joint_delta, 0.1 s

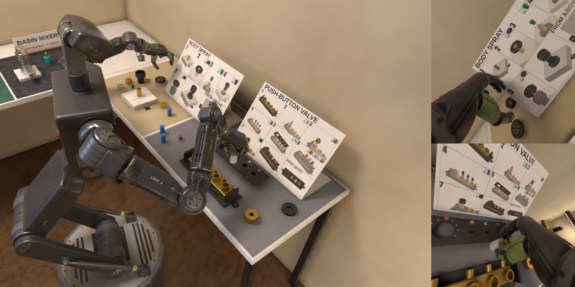R joints 54 30 -42 112 28 -109 59, 520 -174 123, 1 0 -100, 96 -27 1, 22, tips 15 27 125, 23 64 125, 7 65 126, -10 43 56, -22 42 51. L joints -30 65 47 124 55 -63 12, 417 482 163, 31 22 -93, -95 4 -30, 56, tips 15 -11 124, 24 -82 125, 6 -83 125, -10 -40 66, -22 -39 60. Torso joints 379. Base. Camera 37 -1032 1037, 32 68 -66, 93 -36 8

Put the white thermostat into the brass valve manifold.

R542496417576544442619485t500508499i499497499m500496499r500500501l501499501 L500500501501500499500501t500500500i500500500m501500500r500500500l501500500 B500500500
